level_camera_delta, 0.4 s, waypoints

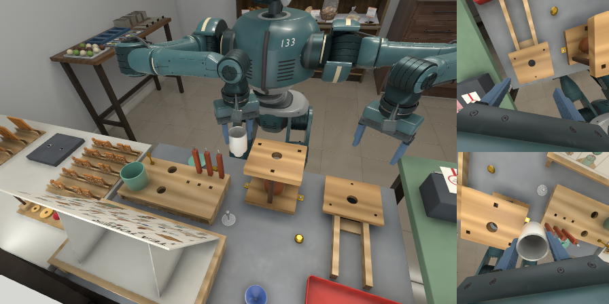R -6 433 511, -1 100 0, -97 -1 -23, 53. L 352 447 442, 0 100 0, -65 0 76, 87. Base. Camera 1418, -5 69 72, 100 7 0

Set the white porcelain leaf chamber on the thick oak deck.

R598502502500505500489 L500500500 B500500500
